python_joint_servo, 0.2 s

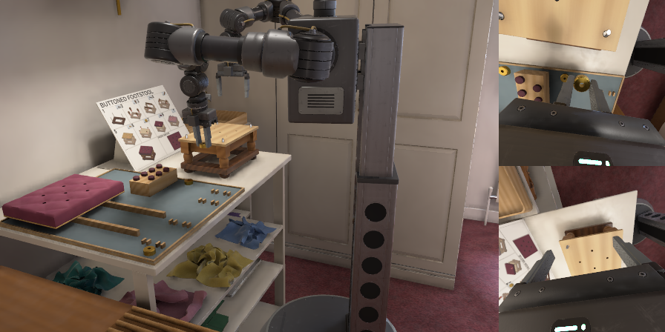R joints 125 58 -124 121 -78 14 72, 430 -400 254, 0 0 -100, -98 21 0, 110. L joints 96 -1 -106 97 -66 6 79, 449 -41 152, -4 -13 -99, -94 33 0, 29. Torso joints 778. Base. Camera -19 1352 575, 21 -92 -33, -98 -21 -3
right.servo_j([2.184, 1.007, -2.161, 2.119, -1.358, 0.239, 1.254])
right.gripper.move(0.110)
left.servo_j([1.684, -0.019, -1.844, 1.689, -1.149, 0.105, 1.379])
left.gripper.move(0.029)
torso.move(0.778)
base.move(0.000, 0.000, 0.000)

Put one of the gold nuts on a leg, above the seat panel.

left.servo_j([1.729, -0.114, -1.803, 1.664, -1.172, 0.166, 1.329])
left.gripper.move(0.019)
